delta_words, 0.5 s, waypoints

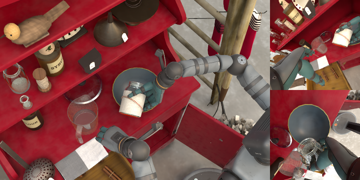R 44 1283 586, -86 40 -30, 38 91 13, 73, tips 15 3 125, 21 91 126, 4 90 126, -12 89 122, -27 89 109. L -19 1193 375, 0 100 0, 71 0 -70, 96, tips 15 12 123, 21 -106 124, 4 -106 125, -13 -107 122, -28 -104 102. Camera 1446, 3 90 44, 100 -3 0

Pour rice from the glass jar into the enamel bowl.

R left 7 down 6 tipnear 2 cw 1 close 16t502541494i499477499m500487498r500495500l500498500 L right 1 tipaway 0
